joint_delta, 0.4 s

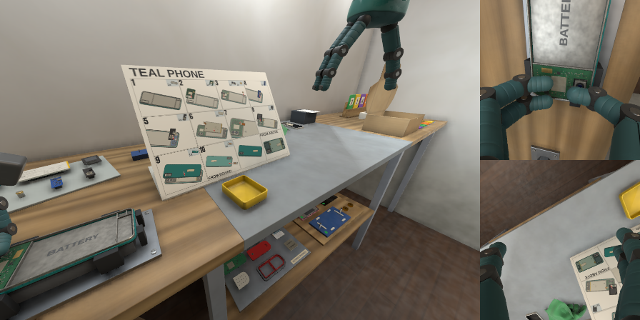R joints 98 71 -68 90 -79 97 132, 510 -282 232, 0 0 -100, 0 100 0, 126, tips 0 -75 146, 12 74 147, -12 74 147. L joints 61 77 -61 139 64 -86 104, 341 254 43, 18 8 -98, -88 -43 -19, 14, tips 0 16 129, 12 -15 130, -12 -15 130. Torso joints 466. Base. Camera 199 -12 227, 90 -12 -43, -13 -99 0

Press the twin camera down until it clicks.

R500498500498500500499500 L491494494492485506498501t500501501i500500500m500500500 B500500500
